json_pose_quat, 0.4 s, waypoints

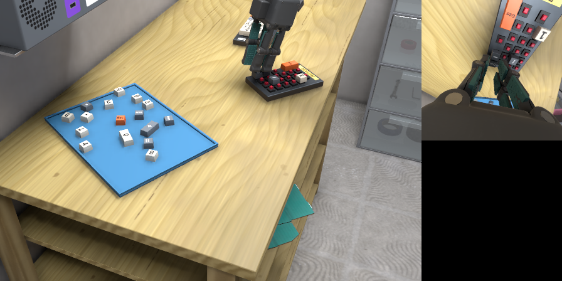R 674 -590 60, 20 17 -96, -65 76 0, 21. Camera 555 317 539, 19 -77 -61, -97 -25 1
{"arm": {"position": [0.674, -0.590, 0.060], "rotation": [0.125, -0.343, 0.930, 0.046], "gripper": 0.021}}

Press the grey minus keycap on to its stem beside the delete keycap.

{"arm": {"gripper": 0.000}}
